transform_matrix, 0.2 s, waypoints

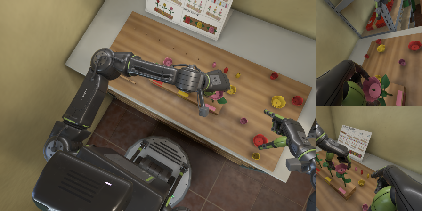R 419 -318 277, -9 53 -84, 95 30 8, 72, tips 15 -12 123, 16 105 124, 6 44 74, -10 40 66, -22 39 60. L 480 -126 208, 0 0 -100, -70 71 0, 32, tips 15 -14 124, 15 -78 126, 7 -44 69, -10 -41 62, -21 -40 56. Base. Camera 231 -142 1017, 12 22 -97, 49 -86 -14
right matrix: -0.293 0.952 -0.092 0.419 0.796 0.296 0.527 -0.318 0.529 0.082 -0.845 0.277; gripper: 0.072; thumb: 0.015 -0.012 0.123; index: 0.016 0.105 0.124; middle: 0.006 0.044 0.074; ring: -0.010 0.040 0.066; little: -0.022 0.039 0.060
left matrix: -0.710 -0.705 -0.003 0.480 -0.705 0.710 0.001 -0.126 0.002 0.003 -1.000 0.208; gripper: 0.032; thumb: 0.015 -0.014 0.124; index: 0.015 -0.078 0.126; middle: 0.007 -0.044 0.069; ring: -0.010 -0.041 0.062; little: -0.021 -0.040 0.056
base: 0.000 0.000 0.000

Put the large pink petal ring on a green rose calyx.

right matrix: -0.293 0.952 -0.092 0.419 0.797 0.296 0.527 -0.318 0.529 0.081 -0.845 0.277; index: 0.016 0.106 0.124; little: -0.021 0.039 0.059
left matrix: -0.709 -0.705 -0.004 0.480 -0.705 0.709 0.001 -0.126 0.002 0.003 -1.000 0.198; gripper: 0.018; thumb: 0.015 -0.017 0.124; index: 0.015 -0.075 0.125; middle: 0.007 -0.044 0.070; ring: -0.010 -0.041 0.061; little: -0.021 -0.039 0.056
